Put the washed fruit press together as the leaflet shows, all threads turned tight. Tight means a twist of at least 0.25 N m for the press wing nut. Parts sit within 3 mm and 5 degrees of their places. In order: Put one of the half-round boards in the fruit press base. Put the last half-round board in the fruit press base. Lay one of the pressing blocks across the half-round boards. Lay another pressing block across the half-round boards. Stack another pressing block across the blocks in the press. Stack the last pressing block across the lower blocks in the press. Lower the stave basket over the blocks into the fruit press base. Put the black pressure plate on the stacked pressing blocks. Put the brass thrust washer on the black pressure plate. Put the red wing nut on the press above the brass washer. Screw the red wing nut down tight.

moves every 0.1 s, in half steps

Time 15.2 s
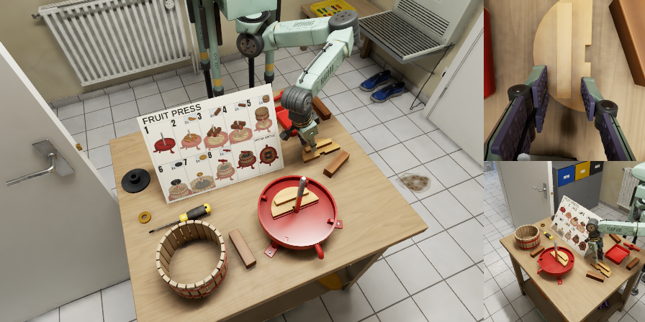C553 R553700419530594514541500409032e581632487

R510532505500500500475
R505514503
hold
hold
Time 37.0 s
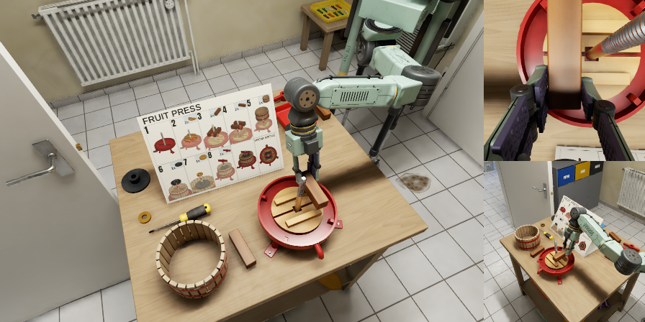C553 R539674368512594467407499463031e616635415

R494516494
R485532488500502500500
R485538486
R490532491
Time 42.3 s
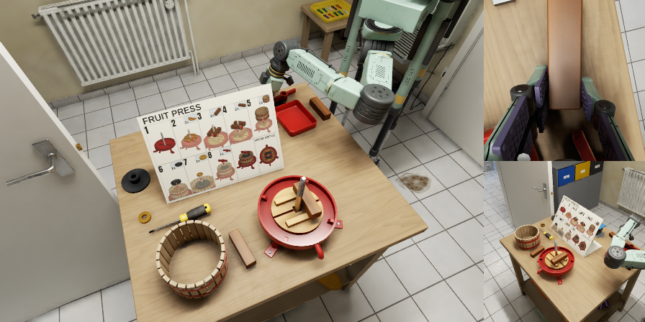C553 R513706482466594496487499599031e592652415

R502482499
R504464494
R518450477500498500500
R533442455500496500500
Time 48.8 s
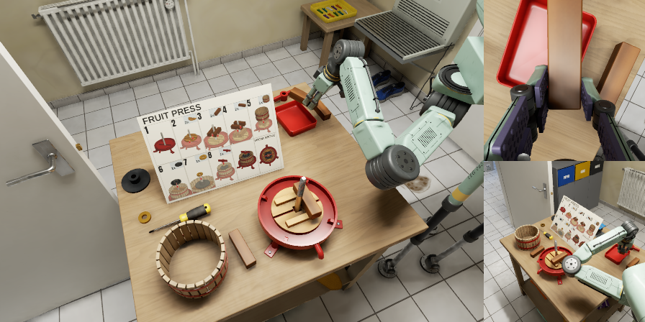C553 R560683457476594524571500571031e588652358

B479545468
B479545468
B479545468
B478547467
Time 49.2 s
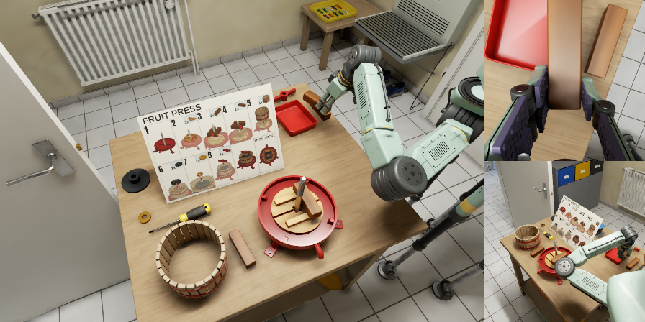C553 R571683450479594527577500563031e589652349

B478547467
B479546468
B479547467
B478547467
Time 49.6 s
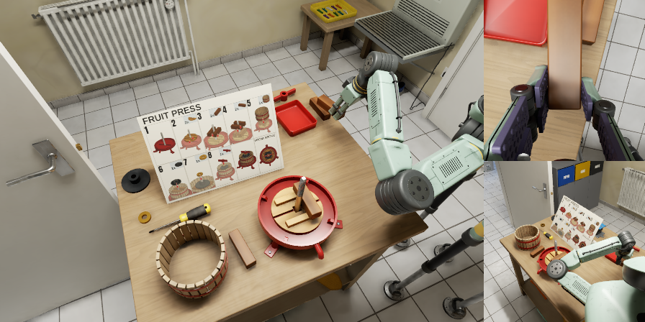C553 R581683442481594529583500555031e589652339

B478547467
B479546468
B479546468
B479545468
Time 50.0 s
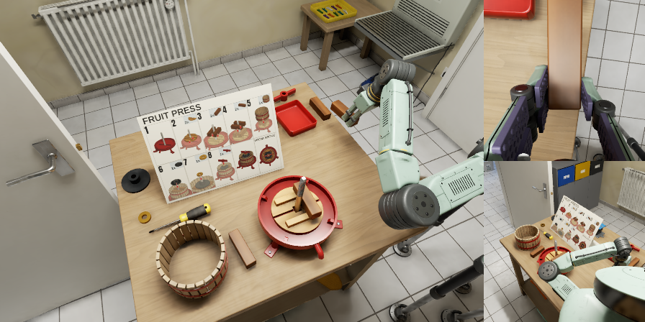C553 R591683433484594530588500547031e589652330

B479544468
B480543469
B481542471
B481542471
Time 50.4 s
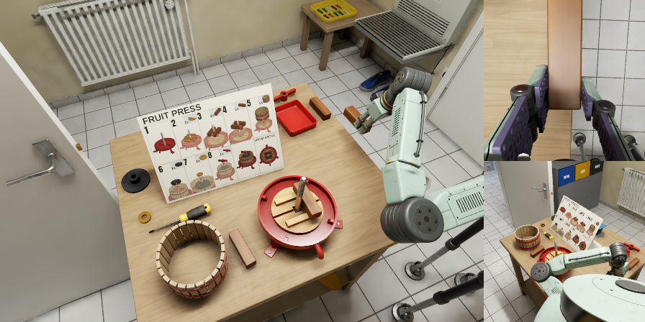C553 R599683424487594532592500539031e587652321

B481541471
B481539472
B482537474
B483536475
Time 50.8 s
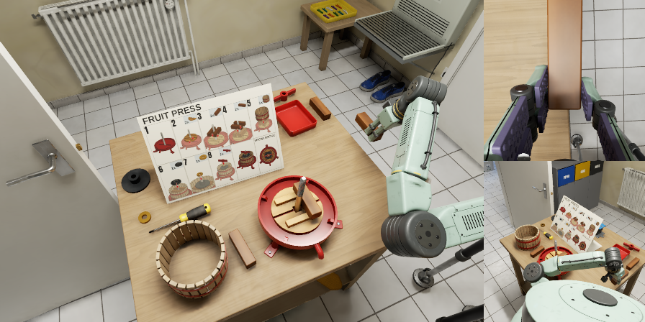C553 R605683415490594533595500531031e585652314

B484534476
B484533476
B486530479
B487528480
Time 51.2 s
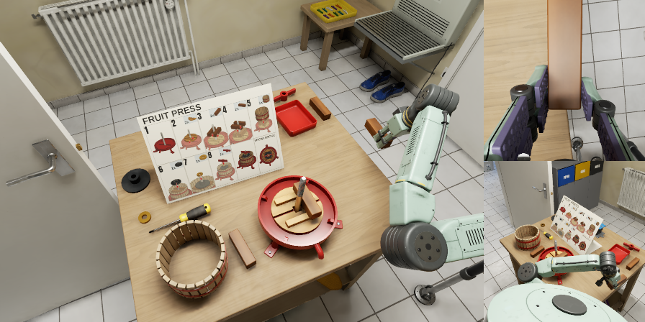C553 R610683407492594533597500524031e583652307

B488526481
B488525482
B489523484
B490520486
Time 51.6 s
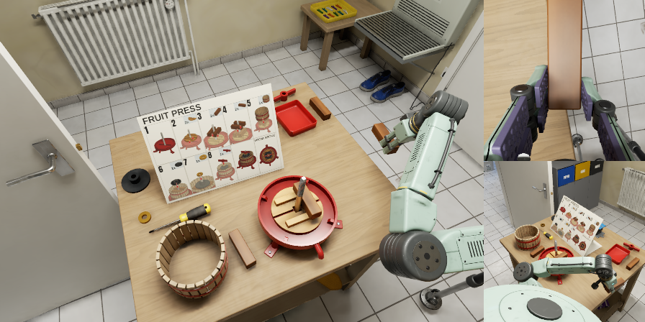C553 R613683401494594534598500519031e581652303

B491517488
B492516489
B494514490
B495511492
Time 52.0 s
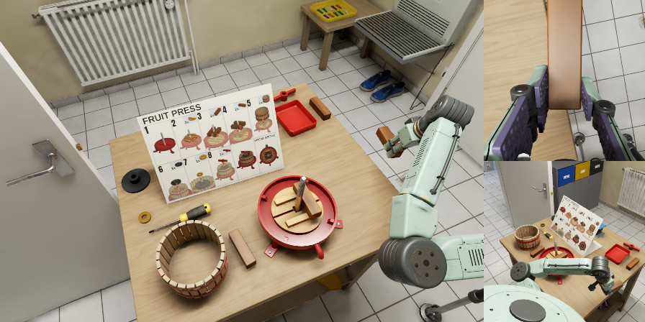C553 R615683398495594534599500516031e580652300

B496508494
B497505496
B498503498
hold
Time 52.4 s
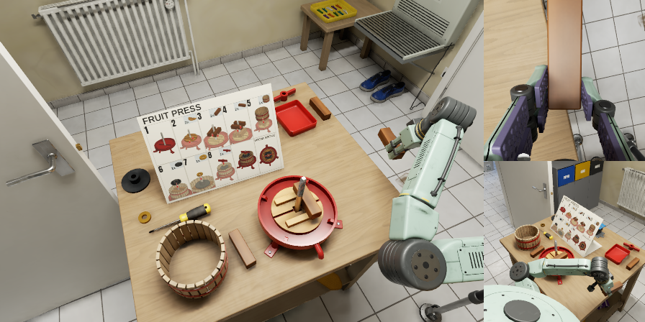C553 R616683396495594534599500515031e579652299

hold
hold
R487496487
R473488469500498500500
R452480446500496500500
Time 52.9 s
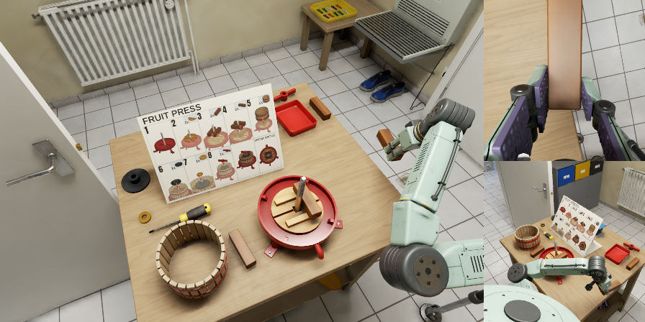C553 R613682393495594534599499515031e580653295

R436476429500494500500e520514415
R425474420500492500500e527514404
R418472414500492500500
R420474413498494501500
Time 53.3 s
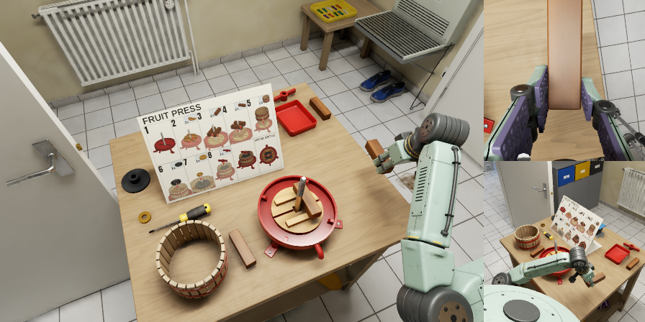C553 R598676377494594534598499520031e585658275

R417476410498494501500e538516424
R415476410498494501500e547488419
R416478412500494500500e549484425
R416482414501494502500e543492441
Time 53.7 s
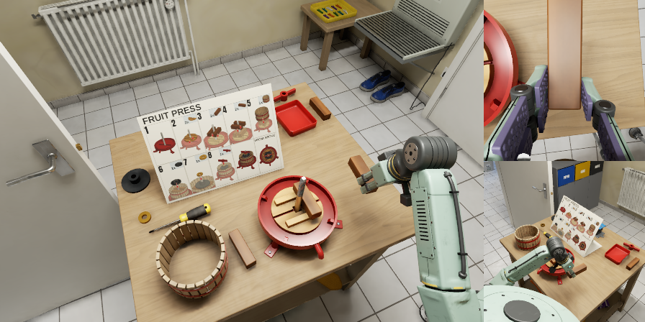C553 R580671357493594534597499524031e595658259

R414484415499494503500e545478445
R414486415498494501500e540476455
R415488417501494502500e531492466
R410494414501494502500
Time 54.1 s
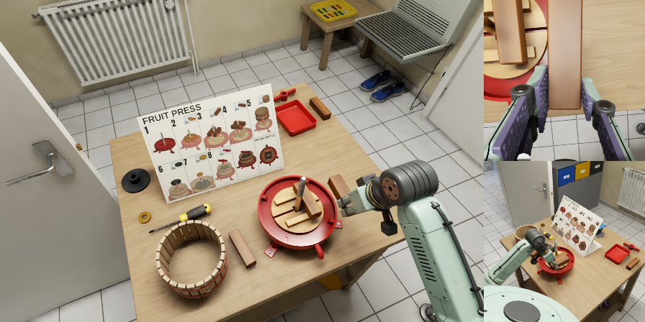C553 R561668339491594533596499528031e603656249

R409496417498494501500e516492484
R407498432498494501500e510472492
R403498450499494503500e496470508
R408504491499494503500e471484533
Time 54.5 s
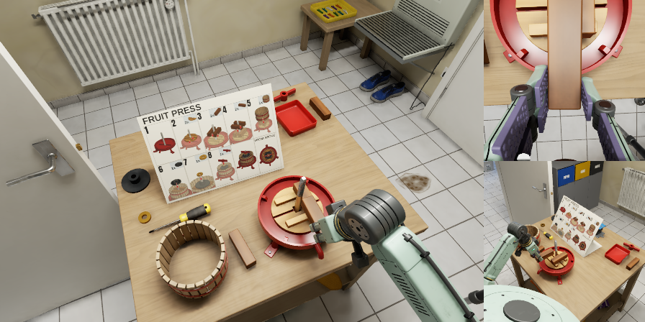C553 R541668323490594533595499532031e605652248

R418510532499494503500e456490551
R434512562e454490558
R453510573501496502500e460490556
R470506563
